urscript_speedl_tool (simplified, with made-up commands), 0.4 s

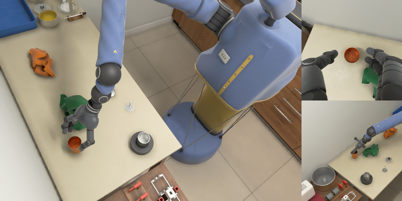R -158 990 394, -38 85 -37, -69 1 73, 81, tips 0 -52 177, 15 51 178, -15 51 178. Base. Camera 1113, 15 84 52, 99 -17 0

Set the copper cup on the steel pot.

speedl(in_tool([-0.029, -0.002, 0.050, 0.00, 0.00, 0.00]), a=5)
rq_move(137)
set_thumb([0.000, 0.013, 0.000])
set_index([0.000, -0.013, 0.000])
set_middle([0.000, -0.013, 0.000])
set_base([0.000, 0.000, 0.000])
